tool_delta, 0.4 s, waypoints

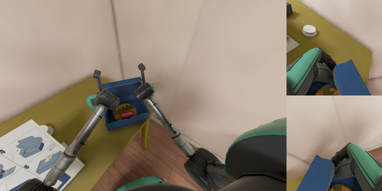R -1 409 475, -50 61 62, 86 24 45, 0, tips 15 38 124, 22 51 125, 4 52 125, -13 51 122, -28 49 110. L -222 408 398, 1 61 79, 95 -24 18, 0, tips 14 -39 124, 19 -52 124, 3 -54 125, -12 -53 121, -28 -50 109. Base. Head -18 42. Camera 592, 1 71 71, 100 -2 0

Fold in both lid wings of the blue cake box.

R450499494508542484500t504526488i497485493m501492496r501496498l500500500 L449498495492542515500t504473488i501511495m501511495r500502499l500500500 B500500500
